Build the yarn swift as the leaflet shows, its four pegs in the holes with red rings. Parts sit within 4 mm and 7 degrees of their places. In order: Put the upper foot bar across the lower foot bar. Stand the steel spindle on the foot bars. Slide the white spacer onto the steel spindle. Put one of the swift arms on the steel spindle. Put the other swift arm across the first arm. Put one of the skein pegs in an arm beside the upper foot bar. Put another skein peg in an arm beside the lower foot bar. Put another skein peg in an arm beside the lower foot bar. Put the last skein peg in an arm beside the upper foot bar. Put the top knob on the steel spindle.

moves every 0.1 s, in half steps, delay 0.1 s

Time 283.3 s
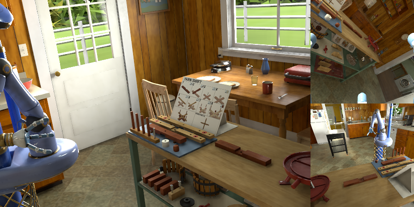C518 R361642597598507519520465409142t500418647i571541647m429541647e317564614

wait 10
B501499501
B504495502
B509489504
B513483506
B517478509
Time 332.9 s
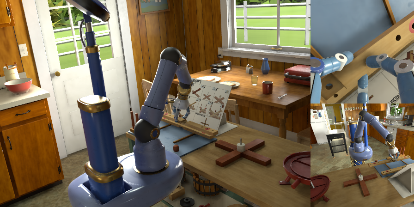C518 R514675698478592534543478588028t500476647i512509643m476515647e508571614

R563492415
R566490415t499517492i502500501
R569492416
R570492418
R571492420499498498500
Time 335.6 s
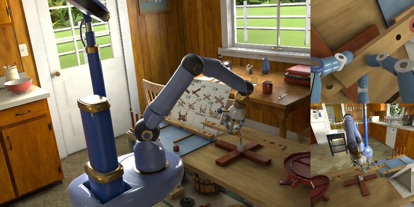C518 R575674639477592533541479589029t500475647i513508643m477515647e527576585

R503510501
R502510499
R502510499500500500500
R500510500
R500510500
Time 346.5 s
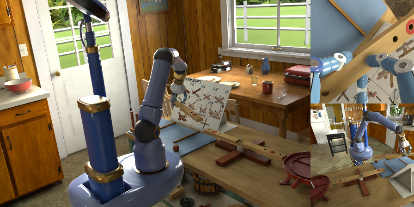C518 R514657719487590543567476570029t500474646i513508644m476513647e499571621

R551490396498534501500
R552494398497534499500
R552498400497534499500
R554500401498532501500
R557498402498532501500
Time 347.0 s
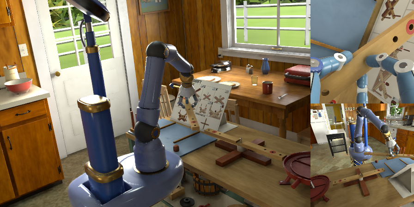C518 R528655693501589545585476546029t500474646i512508644m476513647e492561602

R563498406496534500500t499517493i502500501m518481488
R567500408496534500500
R572500413498534501500
R573500416498534501500
R579500422497534499500
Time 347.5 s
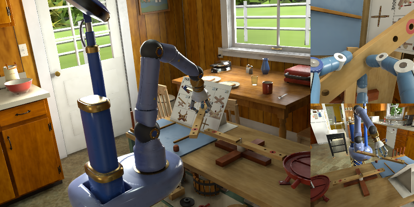C518 R544655670513590543595477521029t500474647i513508644m477513647e487558592

R586500427497534499500
R593500437498534501500
R597500444498534501500
R599504452497532499500
R601508456497530499500
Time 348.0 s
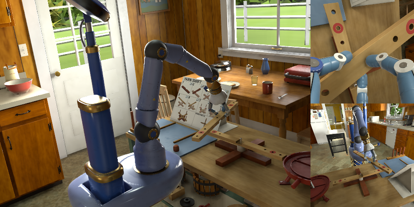C518 R570655650525590536597478488029t500474647i513508644m477513647e493559592

R598522459497530499500
R593540462499528498500
R573560471499522498500
R551572480499516498500
R526564489
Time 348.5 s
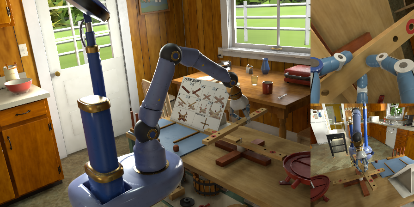C518 R595664639533590528591478464029t500474647i513508644m477513647e508566597

R509546495
R502522499499500498500
hold
R498500501
hold
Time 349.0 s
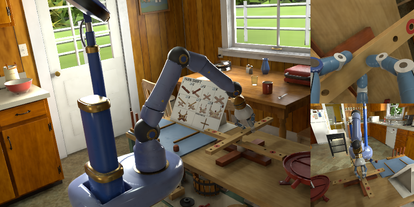C518 R598675638535590526589477461029t500474647i513508644m477513647e515570599

hold
hold
R498500501499502503500
R497504499
R496508497500500504500
R498510496500500504500
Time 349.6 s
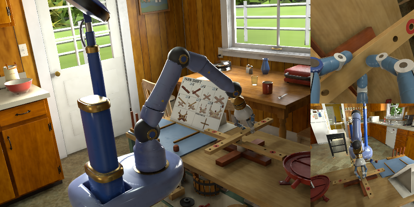C518 R598675638535590526589477460029t500474647i513508644m477513647e515570600

R498508496
R497508499499502503500
R497508499
R499510498
R499510498
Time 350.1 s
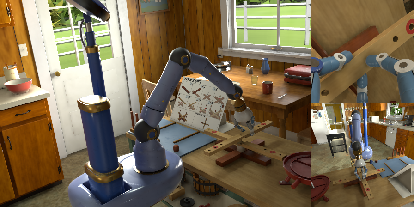C518 R597678637533591526589480459029t500474647i513508644m477513647e517571600

R499510498
R500508500
R500508500
R500508500
R497510499
